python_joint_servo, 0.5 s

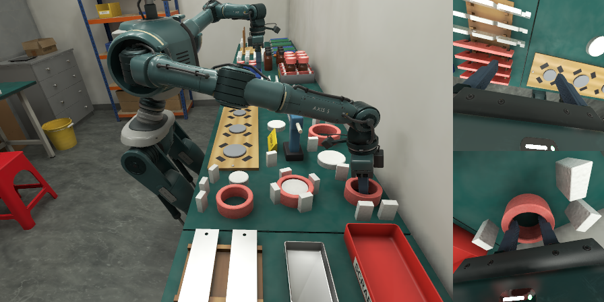R joints 86 30 -113 39 101 -62 29, 653 -366 29, 19 -8 -98, 33 94 -1, 38. L joints 130 70 -122 121 -76 88 -133, 373 309 207, 2 -1 -100, 1 -100 1, 110. Torso joints 371. Base. Camera 387 -942 513, -14 84 -52, 99 11 -8
right.servo_j([1.507, 0.521, -1.977, 0.685, 1.771, -1.080, 0.508])
right.gripper.move(0.038)
left.servo_j([2.271, 1.230, -2.133, 2.105, -1.331, 1.531, -2.324])
left.gripper.move(0.110)
torso.move(0.371)
base.move(0.000, 0.000, 0.000)

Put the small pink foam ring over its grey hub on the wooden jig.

right.servo_j([1.659, 0.596, -2.036, 0.869, 1.781, -1.134, 0.581])
right.gripper.move(0.041)
left.servo_j([2.276, 1.229, -2.130, 2.103, -1.326, 1.536, -2.324])
torso.move(0.369)
